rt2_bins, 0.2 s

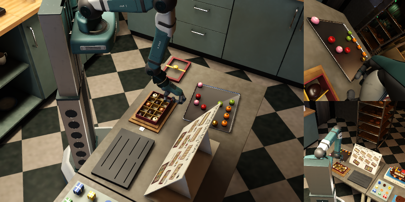R 432 -157 72, -2 -12 -99, 97 -26 1, 18, tips 17 24 107, 17 70 108, 6 43 74. Base. Camera 228 -1265 1231, 6 70 -71, 100 -6 2

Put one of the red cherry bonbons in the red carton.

0 157 149 128 133 128 137 206 128 128 128 128 128 128 128 128 128 128 128 128
